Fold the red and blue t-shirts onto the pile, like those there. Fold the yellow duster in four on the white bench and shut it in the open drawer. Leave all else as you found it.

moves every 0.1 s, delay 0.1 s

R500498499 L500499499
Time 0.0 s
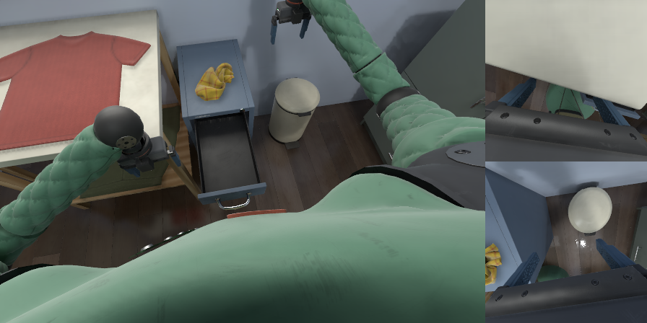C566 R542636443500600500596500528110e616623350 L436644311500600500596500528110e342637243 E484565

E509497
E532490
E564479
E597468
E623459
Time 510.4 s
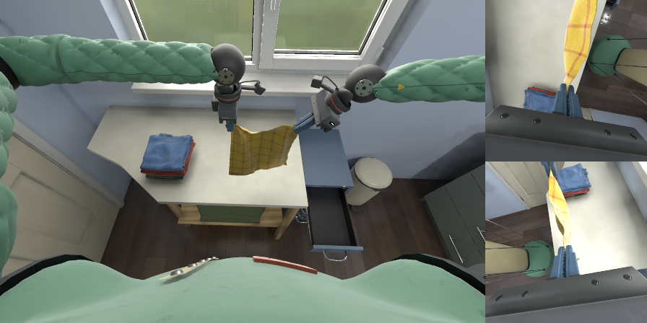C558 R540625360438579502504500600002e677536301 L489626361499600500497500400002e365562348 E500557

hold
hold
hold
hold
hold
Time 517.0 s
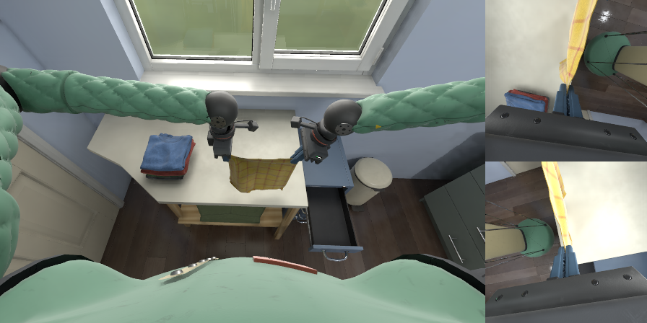C558 R540645343463593501504500600002e672544311 L485645345500600500496500400002e360574343 E500557

hold
hold
hold
hold
hold
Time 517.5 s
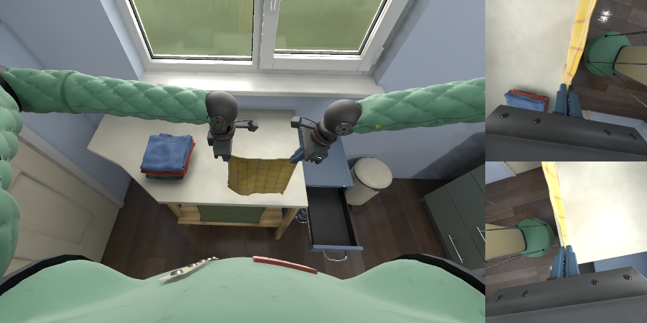C558 R540645343463593501504500600002e672544311 L485645345500600500496500400002e360574343 E500557

hold
hold
hold
hold
hold
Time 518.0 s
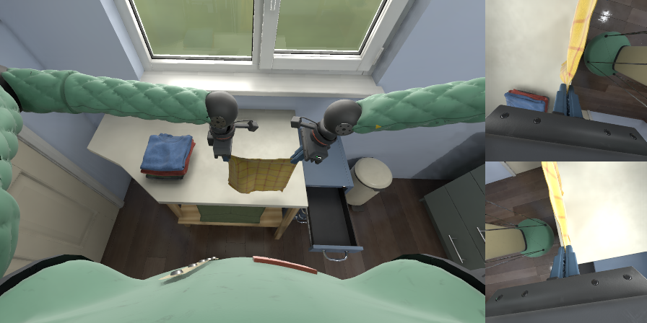C558 R540645343463593501504500600002e672544311 L485645345500600500496500400002e360574343 E500557

hold
hold
hold
hold
hold
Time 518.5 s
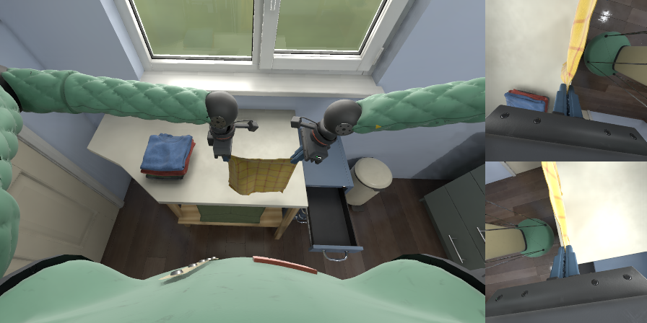C558 R540645343463593501504500600002e672544311 L485645345500600500496500400002e360574343 E500557

hold
hold
hold
hold
hold
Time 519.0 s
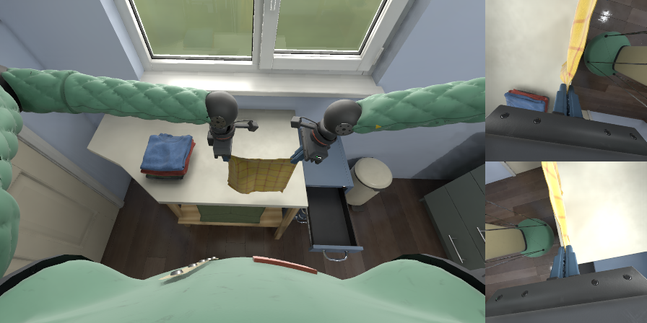C558 R540645343463593501504500600002e672544311 L485645345500600500496500400002e360574343 E500557

hold
hold
hold
hold
hold
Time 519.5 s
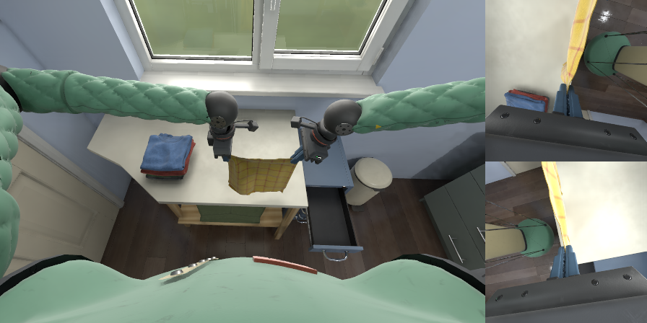C558 R540645343463593501504500600002e672544311 L485645345500600500496500400002e360574343 E500557

hold
hold
hold
hold
hold
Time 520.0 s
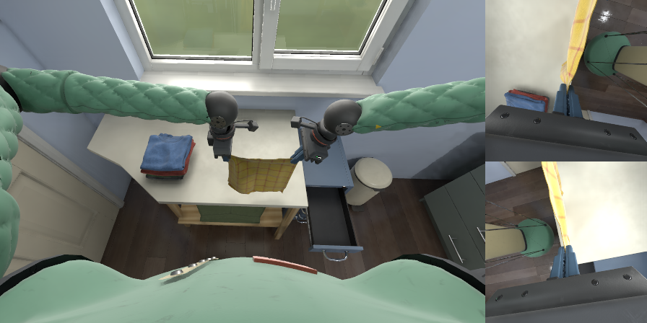C558 R540645343463593501504500600002e672544311 L485645345500600500496500400002e360574343 E500557

R499510503498500500500e498515504 L498511503499499500500e501501501
R500521510496500500500e495522507 L498522509497499500500e502510499
R501525523495500501500e489515516 L499525523495500500500e505513500
R501524536494500501500 L500525536493500500500e509511503
R500525540493500500500 L500525540493500500500e513510506
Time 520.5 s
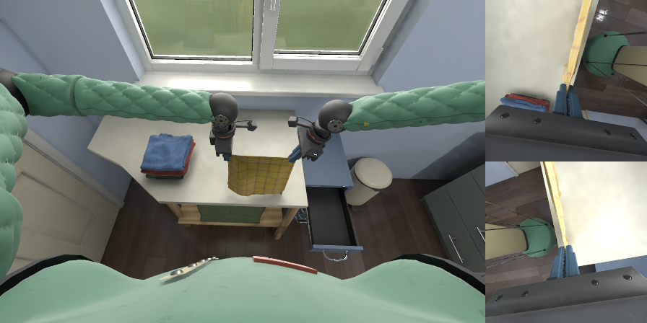C558 R541654352462592495503507600002e670550314 L485654354500600494497494400002e361577344 E500557

R500527539493500500500 L500527539493500500500e515511507
R500529537493500500500 L500530537493500500500
R501531534493500500500 L501531534493500500500
R501533534493500500500 L500532534494500500500
R500533534494500500500 L500532534494500500500
